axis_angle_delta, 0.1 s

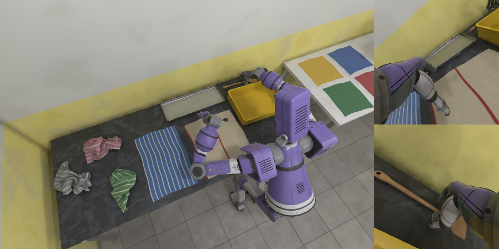R 766 -188 12, 0 0 -100, 100 -4 0, 14, tips 17 27 107, 18 67 108, 6 44 74, -10 40 66. L 461 301 139, 0 0 -100, -100 0 0, 96, tips 15 12 123, 21 -106 124, 4 -106 125, -12 -107 122. Base. Camera -110 668 1308, 45 -18 -87, -37 -93 0

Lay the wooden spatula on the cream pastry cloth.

right position: 0.0 0.0 -0.9; rotation: 0.30 -0.94 -0.13 0.1; gripper: 1.4; thumb: 0.0 -0.1 0.0; index: 0.0 -0.1 0.0; middle: 0.0 0.0 0.0; ring: 0.0 0.0 0.0
left position: 0.0 0.0 0.0
base: 0.0 0.0 0.0
